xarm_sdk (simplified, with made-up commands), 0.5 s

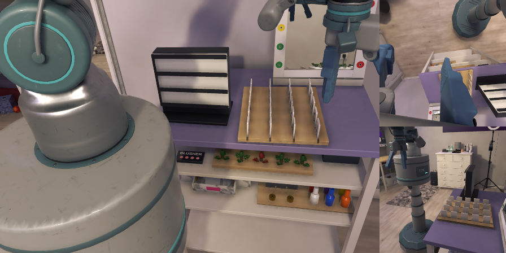R 367 -313 315, 0 0 -100, 0 100 0, 90. Camera -179 -437 638, 60 54 -58, 61 -79 -11
arm.set_servo_cartesian([367.5, -313.4, 315.5, 179.9, -0.1, -180.0])
arm.set_gripper_position(850)

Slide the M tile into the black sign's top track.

arm.set_servo_cartesian([367.5, -313.1, 259.4, 179.9, -0.2, -180.0])
